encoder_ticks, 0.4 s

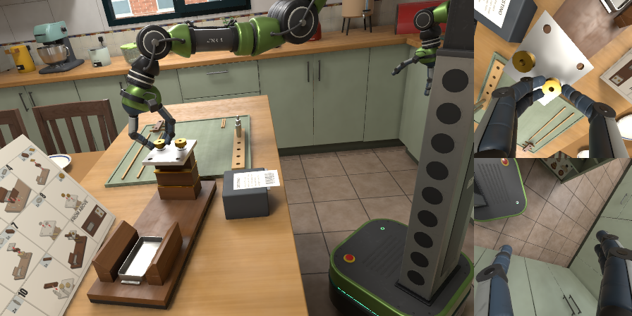R joints 2 -53 126 0 -89 0, 151 -222 954, 42 -2 -91, 91 -4 42, 126, tips 0 -75 146, 12 74 147, -12 74 147. L joints 70 32 65 -7 -64 -168, 287 804 1052, -2 -12 -99, 17 98 -12, 23, tips 0 21 145, 12 -19 147, -12 -20 147. Torso joints 835. Base. Camera -450 1095 1386, 72 -51 -47, -63 -77 -11
2075,1448,3483,2049,1041,2053,126,0,-75,146,12,74,147,-12,74,147,2840,2411,2788,1973,1315,133,23,0,21,145,12,-19,147,-12,-20,147,835,0,0,2048

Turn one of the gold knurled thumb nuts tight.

2074,1448,3483,2050,1041,2054,126,0,-75,146,12,74,147,-12,74,147,2827,2420,2781,1859,1270,354,28,0,23,145,12,-21,147,-12,-22,147,836,0,0,2048
